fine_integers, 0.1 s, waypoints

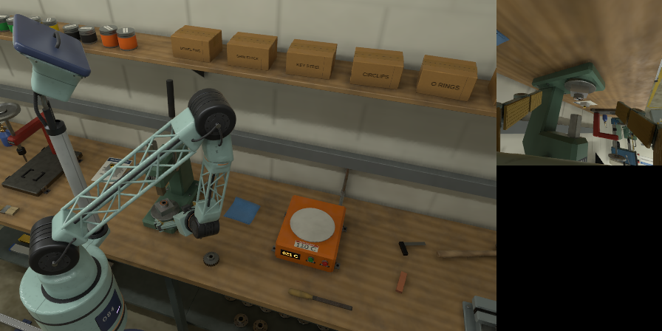R 178 475 1016, -67 50 -55, -59 -81 0, 175. Base. Camera 852 -527 2274, -24 73 -64, 95 31 0
17818,47452,101623,-23990,7849,12991,17498,0,0,0

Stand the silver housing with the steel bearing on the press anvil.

21870,44584,104406,-24067,7721,13098,17568,27,-8,-4
